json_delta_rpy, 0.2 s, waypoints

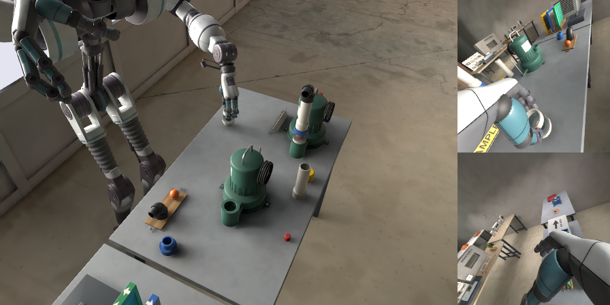R 619 -372 784, 79 34 -51, 22 -93 -28, 119, tips 21 -14 152, 30 130 154, 6 130 155. L 327 372 87, 0 -1 -100, -86 51 0, 42, tips 22 -28 153, 33 -89 154, 9 -90 154. Base. Camera 1171 -657 1125, -45 55 -70, 77 64 1

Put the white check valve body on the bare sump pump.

{"right": {"position": {"x": -0.1, "y": -0.2, "z": 0.0}}, "left": {"position": {"x": -3.9, "y": -28.0, "z": 17.0}, "rotation": {"roll": 0.0, "pitch": 0.0, "yaw": -1.5}, "grip": 0.22, "thumb": {"thumb_x": 2.2, "thumb_y": -27.9, "thumb_z": -7.1}, "index": {"index_x": -1.8, "index_y": 14.3, "index_z": -3.1}, "middle": {"middle_x": -0.2, "middle_y": 14.4, "middle_z": -4.1}}}
